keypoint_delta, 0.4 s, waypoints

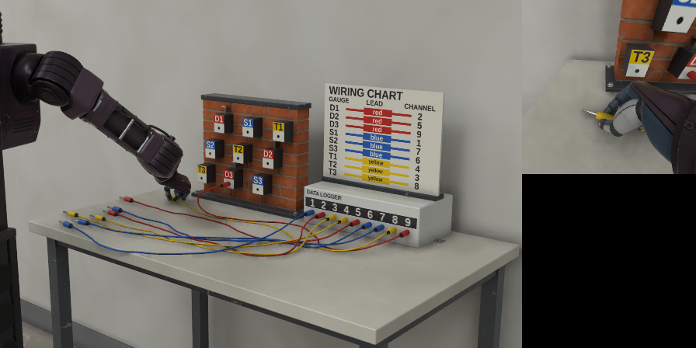R -255 550 2171, -28 82 50, 88 0 48, 3, tips 13 28 104, 13 51 105, 6 37 56, -9 34 51, -18 33 46. Base. Camera 561, 0 22 98, 100 0 0

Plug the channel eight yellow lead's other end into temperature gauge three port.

R500483490497494510491496504t501508498i501492498m500501498r500501498l500501499 B500500500
